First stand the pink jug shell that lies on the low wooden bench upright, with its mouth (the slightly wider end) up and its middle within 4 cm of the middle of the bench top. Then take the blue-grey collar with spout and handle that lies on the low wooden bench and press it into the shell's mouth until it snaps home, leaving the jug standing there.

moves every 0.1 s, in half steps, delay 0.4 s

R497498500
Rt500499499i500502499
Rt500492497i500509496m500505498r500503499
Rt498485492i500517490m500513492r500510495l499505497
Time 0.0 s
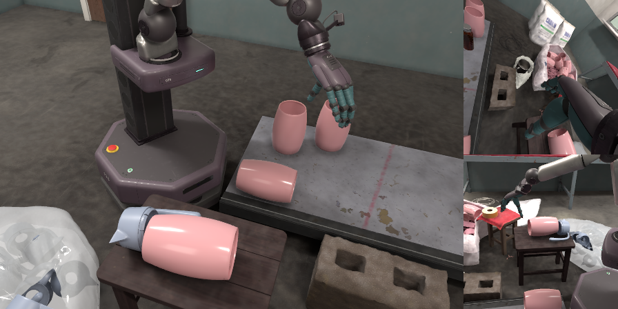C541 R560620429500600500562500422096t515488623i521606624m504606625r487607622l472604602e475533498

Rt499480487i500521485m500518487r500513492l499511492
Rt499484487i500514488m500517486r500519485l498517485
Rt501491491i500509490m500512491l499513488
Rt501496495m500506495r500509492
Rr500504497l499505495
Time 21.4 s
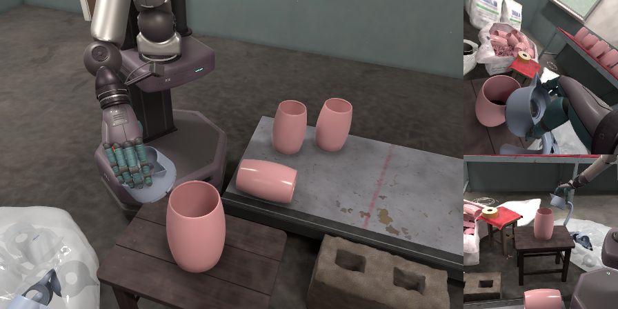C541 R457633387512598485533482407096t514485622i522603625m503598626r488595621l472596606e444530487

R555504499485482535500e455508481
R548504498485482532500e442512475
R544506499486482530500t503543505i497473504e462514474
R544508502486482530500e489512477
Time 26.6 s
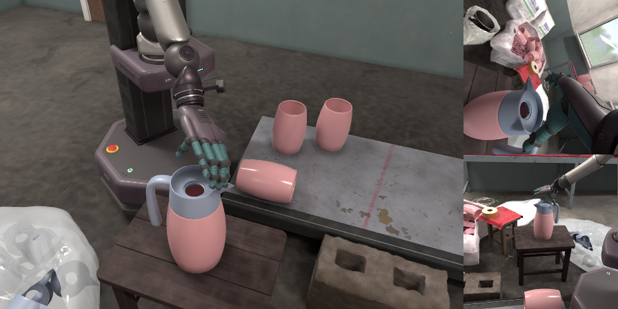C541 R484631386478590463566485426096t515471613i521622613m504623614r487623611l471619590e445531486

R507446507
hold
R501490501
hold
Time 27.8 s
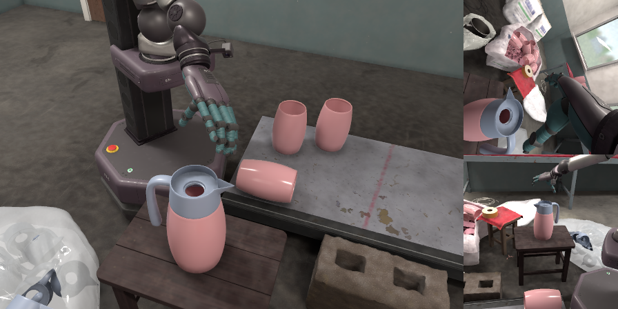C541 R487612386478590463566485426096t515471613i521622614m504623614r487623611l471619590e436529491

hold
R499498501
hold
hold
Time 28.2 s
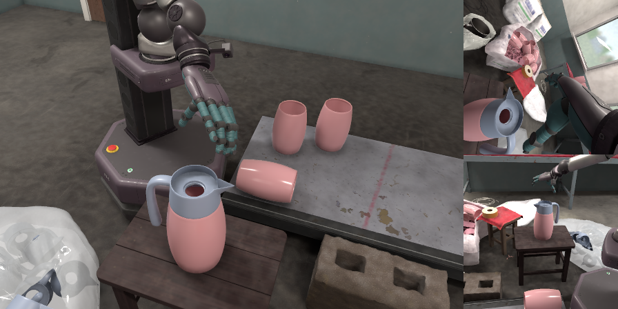C541 R487612386478590463566485426096t515471613i521622614m504623614r487623611l471619590e436529491

done
